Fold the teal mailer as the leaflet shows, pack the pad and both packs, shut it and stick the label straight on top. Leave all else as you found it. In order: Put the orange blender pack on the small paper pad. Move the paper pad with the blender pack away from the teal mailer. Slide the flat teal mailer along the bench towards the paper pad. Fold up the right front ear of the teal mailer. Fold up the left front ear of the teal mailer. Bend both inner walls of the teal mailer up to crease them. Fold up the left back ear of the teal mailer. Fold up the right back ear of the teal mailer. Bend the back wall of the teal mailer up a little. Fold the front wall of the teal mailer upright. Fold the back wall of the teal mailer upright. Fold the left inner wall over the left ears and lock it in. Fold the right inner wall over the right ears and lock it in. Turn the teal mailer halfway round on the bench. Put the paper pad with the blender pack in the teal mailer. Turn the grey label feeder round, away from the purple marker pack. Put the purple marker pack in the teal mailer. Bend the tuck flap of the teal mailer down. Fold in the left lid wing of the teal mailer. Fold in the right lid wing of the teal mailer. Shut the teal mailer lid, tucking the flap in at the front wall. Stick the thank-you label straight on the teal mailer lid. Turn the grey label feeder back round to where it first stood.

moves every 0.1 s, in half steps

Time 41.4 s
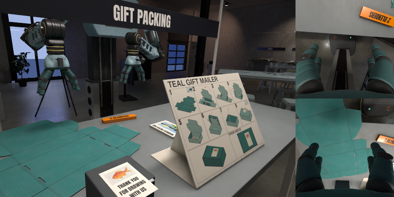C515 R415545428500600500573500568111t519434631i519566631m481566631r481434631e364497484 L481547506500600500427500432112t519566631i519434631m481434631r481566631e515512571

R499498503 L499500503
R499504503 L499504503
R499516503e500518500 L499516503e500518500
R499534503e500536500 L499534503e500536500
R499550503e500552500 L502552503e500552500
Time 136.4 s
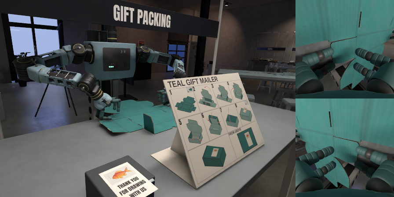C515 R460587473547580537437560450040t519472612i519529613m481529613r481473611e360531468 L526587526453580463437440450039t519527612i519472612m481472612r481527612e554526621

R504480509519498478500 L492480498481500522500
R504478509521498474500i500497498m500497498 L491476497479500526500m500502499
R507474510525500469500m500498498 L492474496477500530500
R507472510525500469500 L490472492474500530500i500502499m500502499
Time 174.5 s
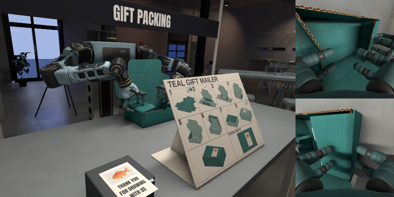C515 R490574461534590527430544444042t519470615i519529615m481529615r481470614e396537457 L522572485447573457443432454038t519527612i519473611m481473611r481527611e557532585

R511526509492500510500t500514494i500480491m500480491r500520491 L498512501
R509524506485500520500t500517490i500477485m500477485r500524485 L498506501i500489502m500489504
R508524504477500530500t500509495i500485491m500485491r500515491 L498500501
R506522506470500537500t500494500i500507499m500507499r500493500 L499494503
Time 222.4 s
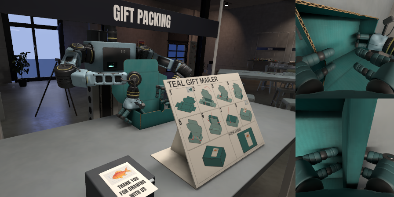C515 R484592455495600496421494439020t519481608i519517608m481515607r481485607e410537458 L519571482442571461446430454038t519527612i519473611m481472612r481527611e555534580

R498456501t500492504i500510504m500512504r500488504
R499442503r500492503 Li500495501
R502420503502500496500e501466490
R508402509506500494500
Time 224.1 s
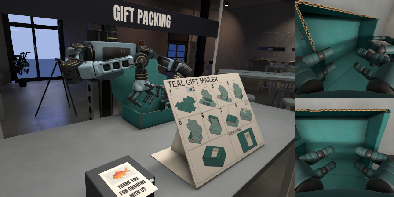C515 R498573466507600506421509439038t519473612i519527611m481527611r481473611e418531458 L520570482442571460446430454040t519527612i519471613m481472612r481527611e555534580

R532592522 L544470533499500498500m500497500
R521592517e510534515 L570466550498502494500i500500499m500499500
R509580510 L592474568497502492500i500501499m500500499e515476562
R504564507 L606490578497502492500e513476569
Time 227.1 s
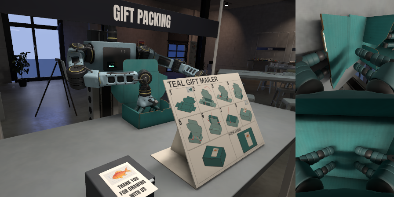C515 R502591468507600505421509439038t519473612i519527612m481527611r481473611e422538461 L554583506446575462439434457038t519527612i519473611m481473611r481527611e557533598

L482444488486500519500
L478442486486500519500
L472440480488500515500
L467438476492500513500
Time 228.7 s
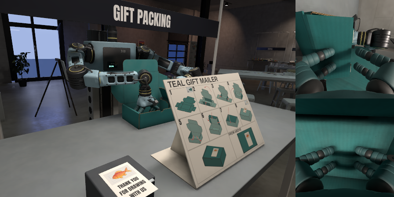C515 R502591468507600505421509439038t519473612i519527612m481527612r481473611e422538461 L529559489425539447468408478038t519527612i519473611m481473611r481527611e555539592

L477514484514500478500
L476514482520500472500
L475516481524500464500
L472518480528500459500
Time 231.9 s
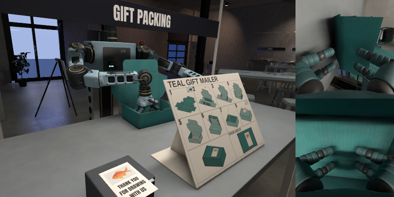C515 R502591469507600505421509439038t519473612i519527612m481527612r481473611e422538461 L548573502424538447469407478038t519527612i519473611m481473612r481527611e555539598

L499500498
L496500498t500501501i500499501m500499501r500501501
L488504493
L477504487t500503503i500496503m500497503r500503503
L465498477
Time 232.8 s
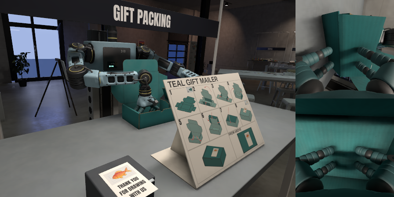C515 R502591469507600505421509439038t519473612i519527612m481527612r481473611e422538461 L537571495425539447468408477049t519533616i519468616m481467616r481532616e555540596

L439500456508500487500t500500499i500501500m500501500r500499500
L448504463520500472500t500499499i500501499m500502499r500499499
L457506471530500455500t500497498e515454461
L469510480540500444500t500496499i500507498m500506498r500493498
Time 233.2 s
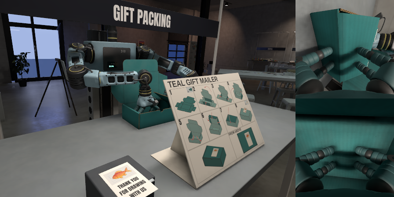C515 R502591468507600505421509439038t519473612i519527612m481527612r481473611e422538461 L530572489431554452456416469047t519532616i519468615m481468616r481532615e556537591

L478514486544500437500
L485520488547500434500t500497499i500506498m500506498r500494498
L486522490548500432500
L490526492548500432500
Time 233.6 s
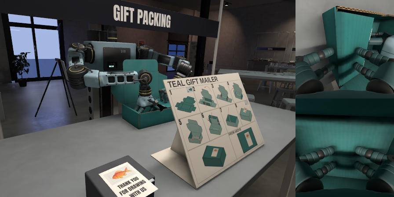C515 R502591469507600505421509439038t519473612i519527612m481527612r481473611e422538461 L528576488462589474428454449040t519528614i519472613m481472614r481526613e557527580

L494528494545500434500
L495530496542500440500
L496532498538500445500e462470412
L497534499534500453500
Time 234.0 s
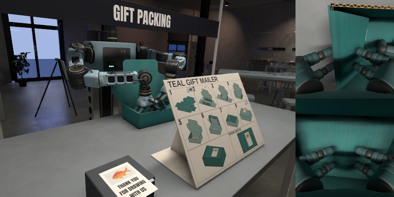C515 R502591468507600505421509439038t519473612i519527612m481527612r481473611e422538461 L528580488492599494419490442039t519528614i519473613m481473613r481525613e553521565

L501534502530500458500t500499500i500504500m500503500r500499500
L502532503521500471500t500498500i500505499m500505499r500498500
L503528505514500481500r500497500
L503522505504500495500t500498499i500505498m500506498r500497499
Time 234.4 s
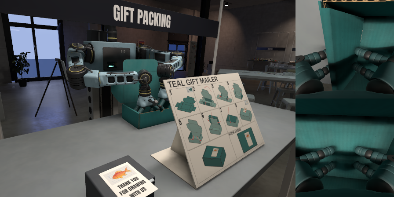C515 R502591468507600505421509439037t519473612i519527611m481527611r481473611e422538461 L530585489512599508420514442035t519526614i519475613m481475613r481523612e548519556

L503520505497500507500t500496497i500507496m500507496r500495497
Ri500506504m500507505 L503520505495502511500t500494495i500508495m500508495r500494496
L503518505495502511500t500494494i500508494m500508494r500493495
Ri500506504 L503516505496502508500t500492494i500510493m500511493r500490494
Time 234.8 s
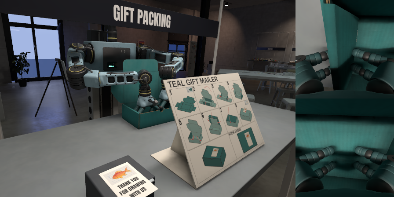C515 R502591468507600505421509439038t519473612i519527611m481527611r481473611e422538461 L531588490507600504419508442023t519520608i519481608m481481608r481519608e549521559

Rm500507505 L503514505497500507500t500492495i500511494m500511494r500489494
L502510503r500490494
L499508503503500501500i500509496r500490494
L499508503t500494497m500509495r500489494
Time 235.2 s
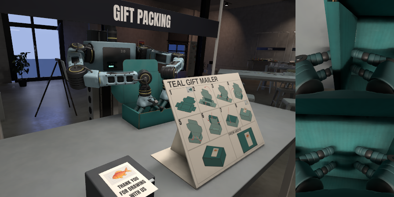C515 R502591468507600505421509439038t519473612i519527612m481527611r481473611e422538461 L531588490506600503419507442017t519517607i519484606m481484607r481517607e550521560

Li500509496m500509495
L498508501i500509495m500509495r500490494
Lt500495497i500509495m500509495r500490494
Li500509495m500509495
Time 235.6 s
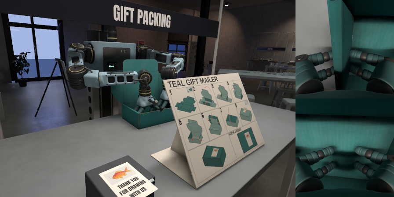C515 R502591469507600505421509439038t519473612i519527612m481527612r481473611e422538461 L532588491506600504419507442011t519514606i519487605m481486605r481513606e550521560

Lt500496497m500509495r500491494
Lt500496497
L494506499i500508496m500508495r500492494
Li500508496m500508495r500492494
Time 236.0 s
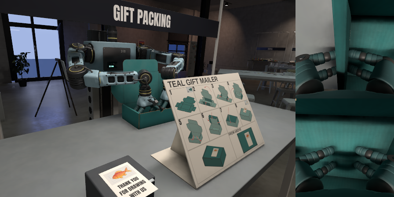C515 R502591469507600505421509439038t519473612i519528612m481528612r481473611e422538461 L532589491506600504419507442008t519513606i519489604m481488605r481511605e550521560

Lt500497496i500508495m500508495
Lt500497496m500508495r500492494
Lt500497496
Lt500496496i500508495m500508495r500492493
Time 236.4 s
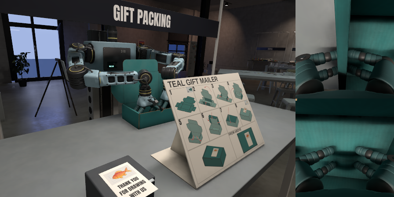C515 R502591469507600505421509439039t519473612i519528612m481528612r481473611e422538461 L532589491506600504419507442005t519512606i519490604m481489604r481510605e550522561

L493508497t500497496i500507496m500508496r500493494
Ri500505503 L494512499t500499498i500504499m500504499r500496497
Rm500506504 L494518499t500501499i500502500m500502500r500498498
L494524499t500502499i500500501m500500501r500500499
L494528499i500499502m500499502r500501500
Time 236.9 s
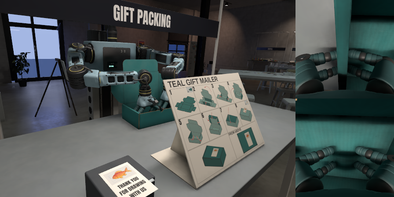C515 R502591469507600505421509439039t519473612i519528612m481528612r481473611e422538461 L532590491506600503419507442007t519513606i519489604m481489604r481510604e550522561

L494530499t500502500i500500501m500500501
L494526499i500500501r500502502
L494522499t500497500i500504500m500504500r500498501
Rm500505504 L496520501
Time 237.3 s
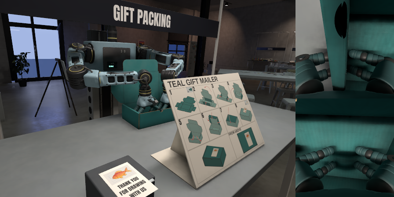C515 R502591469507600505421509439038t519473612i519528612m481528612r481473611e422538461 L532592491506600504419507442010t519514606i519488605m481488605r481511605e550523560

Ri500504502 Li500503500m500503500
hold
Lr500499500
hold
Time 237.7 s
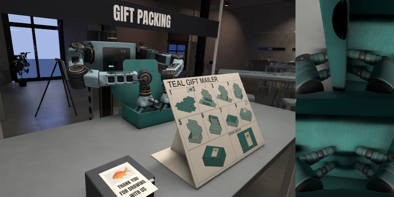C515 R502591468507600505421509439038t519473612i519527612m481527612r481473611e422538461 L532592491507600504419507442006t519512606i519489605m481488605r481510605e550524560

hold
L494524499t500501500
L494530499i500502500
L496536501
Rm500506504 L496538501
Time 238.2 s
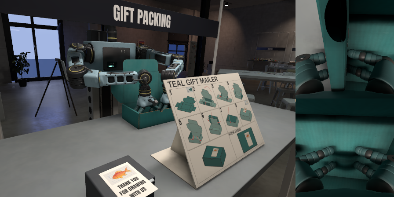C515 R502591468507600505421509439038t519473612i519527612m481527612r481473611e422538462 L532593491507600504419507442007t519512606i519489605m481488605r481510605e549524560

hold
hold
hold
hold
hold
hold
hold
hold
hold
hold
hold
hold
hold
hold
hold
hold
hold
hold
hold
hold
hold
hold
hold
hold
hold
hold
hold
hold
Rm500507505
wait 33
R496504501m500508505 L496526501
R496486501503504498500 L496516501t500498499i500504498m500505498r500497499
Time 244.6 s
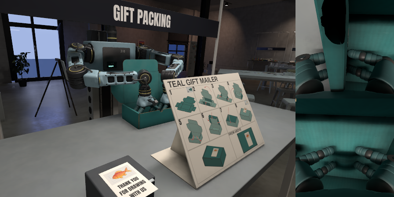C515 R502591469508600506421509439038t519473612i519527612m481527612r481473611e422538461 L532593491507600503419507442008t519512606i519489605m481488606r481510605e549524560

R492454496501506497500m500508504 L496506501t500501500i500501500m500502500r500501500
R491420487501506497500i500501500m500506502 L496494501t500505502i500495502m500496502r500506502e501492502
R489396476499498498500i500498499m500498498 L494482502t500514505i500486505m500487505r500515505e501486497
R488392467499488498500i500498498m500496496 L495470503t500507502i500491503m500491503r500510503
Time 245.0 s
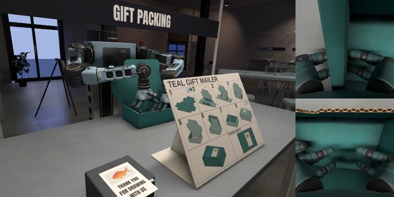C515 R501580467509599506420511441040t519473612i519529613m481532615r481473611e420535459 L532592490506600504419508442017t519518608i519484607m481484608r481515607e550523560

R486412468497460499500m500496496 L496456505t500510503i500488504m500488504r500512504
R485438471494432499500i500499499 L498444504
R483466475492402498500m500499499 L499422503498500504500i500495502
R483486478489382498500e490476492 L501406502496500508500
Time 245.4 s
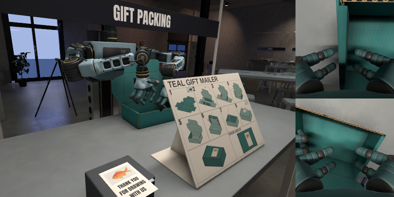C515 R499568461508600506444509418038t519473612i519528612m481527612r481473611e419528457 L532583491506600504419507442037t519527611i519473611m481473611r481526611e551519561

R481496479488372496500 L501406502494500509500m500499500
R480500482489368498500 L503424505494500509500t500506505i500493505m500493505r500507505
R480500482489368498500 L511450512t500510509i500488510m500489510r500512510
R480500482490368499500 L526468521t500506505i500493505m500494505r500507505
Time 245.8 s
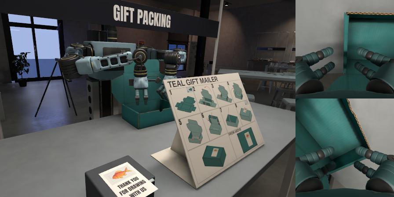C515 R496567457506600504517503402038t519473612i519528612m481527612r481473611e417526456 L532569491501600500419501442048t519532616i519468616m481468616r481532616e553514565

R480500482492368498500 L552476537t500510511i500485515m500485515r500515515e518484541
R480500482493368500500 L576480555t500524513i500476513m500476513r500524513
R480498482493368500500e489484495 L593486570t500529511i500476511m500475511r500524511
R482498483493366500500 L603492578500498500500i500481503m500480503r500519504
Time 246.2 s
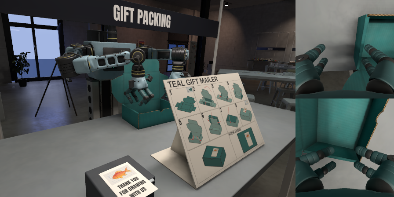C515 R493567454504600503576499435038t519473612i519528612m481527612r481473611e415524455 L541565497501600500419500442086t519551630i519449630m481449630r481551630e557512574

R482498483493366500500 L608502582500496500500i500489500m500489500r500511500
R479500483494368502500t500502498i500497498m500497498r500503498 L608508582
R482504483494374502500 L608510582502496499500
R483510485497386502500t500503498i500497498m500497498 L608510582502496499500
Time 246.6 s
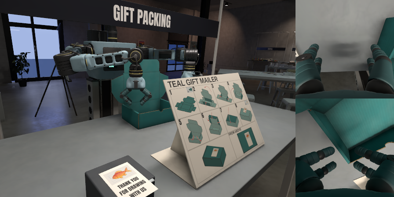C515 R490567451502600501600498507036t519474611i519526611m481526611r481474611e412523455 L560565511500600500419500441112t519566631i519434631m481434631r481565631e560513589

R487528487497412502500i500497499m500497499r500503499 L606510583r500501500
R490544492498440501500t500507497i500490495m500490495r500510495 L606510583500496500500e500502558
R493562497498466501500t500502498i500497498m500497498r500504498 L607508580e498500547
R496568501t500499500i500502500m500502500r500498500 L607508580502496499500e498498540
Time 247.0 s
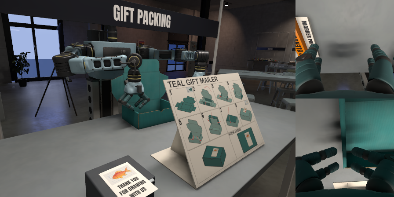C515 R488572449500600500584499555025t519479608i519520608m481520608r481480608e411525455 L579567525500600500421499439112t519566631i519434631m481434631r481566631e560514600

R497560499r500495502 L605510581502496499500e497502531
R498544501t500499501i500501501m500501501r500499501 L605510581e497502524
R498524501t500503499i500494499m500495499r500505499 L603508578501496497500e497502514
R498510501t500504500i500496500m500496500r500504500 L595506573
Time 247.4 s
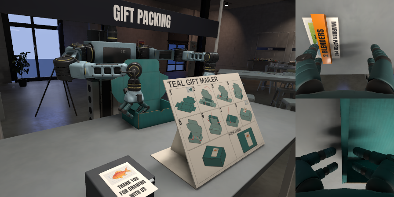C515 R488582449500600500581500558028t519477609i519522609m481522609r481479608e411528455 L600569540499600500422499437112t519566631i519434631m481434631r481566631e559514605

Rt500505501i500496501m500496501r500504501 L576506560
Rt500509501i500496501m500496501r500504501 L555504542501498497500
Rt500505500i500495500m500496500r500504500 L530502523
Rt500505500i500495500m500495500r500505500
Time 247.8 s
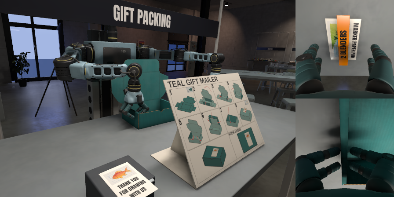C515 R488583449500600500581500558014t519486609i519516609m481517609r481484609e411528455 L611570549500600500423500436112t519566631i519434631m481434631r481566631e559514606

Rt500503500i500495500m500495500r500505500
Rt500503498i500496498m500496498r500504498 L497498499500500500500
Rt500507495i500490493m500490493r500509493
Rm500492494r500508494
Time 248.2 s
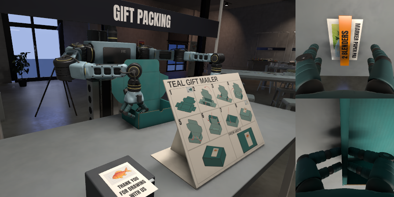C515 R488583449500600500582500558006t519489608i519511608m481511607r481489607e411528455 L612570549500600500423500436112t519566631i519434631m481434631r481566631e559514606

Rt500505497i500493495m500494496r500507496
Rt500504499i500495497m500496498r500505498 L496498501
Rt500503499r500504498
Ri500496498
Rt500502499m500497499r500503499
Ri500497498m500498499r500502499
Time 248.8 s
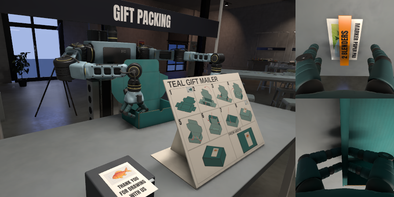C515 R488583449500600500581500558005t519490608i519511608m481511607r481489607e411528455 L611570549500600500423500436112t519566631i519434631m481434631r481566631e559514606

Rt500501500i500498499m500499500r500501500
Ri500499499
Rm500500499r500500499
Rr500499500 L496496501
Rt500500499i500499500m500500499
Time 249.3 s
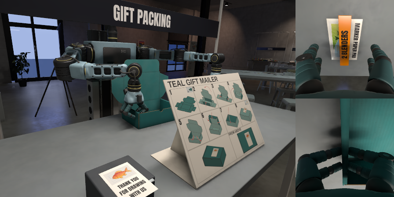C515 R488583449500600500581500558006t519489609i519512608m481512608r481488608e411528455 L611570549500600500423500436112t519566631i519434631m481434631r481566631e559514606

hold
Rt500501499i500498498m500499499r500501499
Rt500503498i500496497m500497498r500503498
Ri500495496m500495497r500505497
Rt500503498i500495497
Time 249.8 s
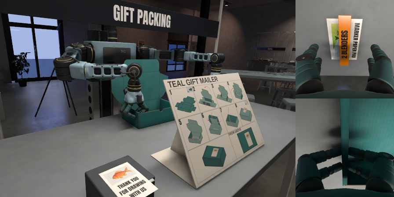C515 R488583449500600500581500558005t519490608i519511608m481511607r481489607e411528455 L611570549500600500423500436112t519566631i519434631m481434631r481566631e559514606

Rm500496498
Rr500503499
hold
hold
hold
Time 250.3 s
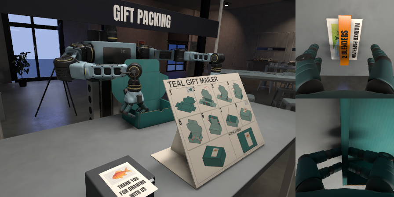C515 R488583449500600500582500558005t519490608i519511608m481511607r481489608e411528455 L611570549500600500423500436112t519566631i519434631m481434631r481566631e559514606

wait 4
R490500507500510500500t500502499i500497498m500498499 L499512498
R483500514500520500500r500502498 L499528496
R477498523500528500500i500498499r500502499 L499554496
R473498528500534500500t500502499m500498499r500501499e476500497 L498570494
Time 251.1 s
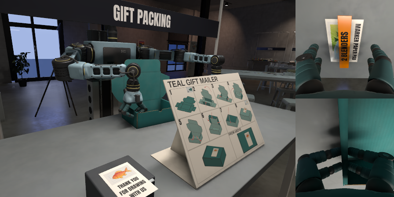C515 R486583451500600500586500550005t519489608i519511608m481512608r481489608e409529455 L612574548500600500423500436112t519566631i519434631m481434631r481566631e559516605

R472498533502540499500e476500497 L498574497
R472500541502544499500m500498499 L499564498
R470500549502552499500t500501500i500498499 L497544499
R470500559500558500500 L497528499
